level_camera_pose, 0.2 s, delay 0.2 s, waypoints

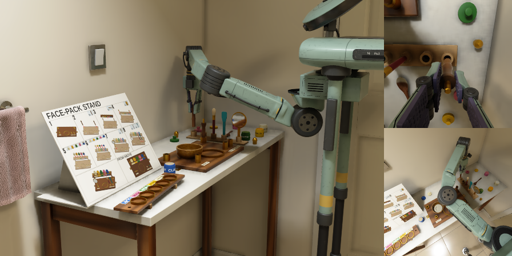R 7 392 2136, 0 100 1, -88 0 47, 19. Base. Camera 1324, 0 22 98, 100 0 0
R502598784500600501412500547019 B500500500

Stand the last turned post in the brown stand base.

R497594763500600500412500548009
